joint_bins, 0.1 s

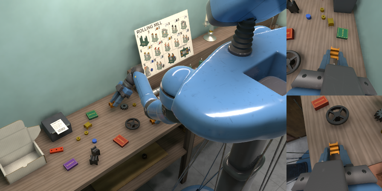R joints -11 -4 107 40 -86 -66, 428 -1 19, 11 67 -73, 99 -16 0, 34. L joints -24 39 55 -43 -102 98, 636 134 73, 12 67 -73, 98 -17 0, 26. Torso joints 696. Base. Camera -411 781 1224, 57 -47 -67, -63 -78 1

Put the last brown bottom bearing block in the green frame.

128 128 128 128 128 128 3 128 128 128 128 128 128 0 128 128 128 128
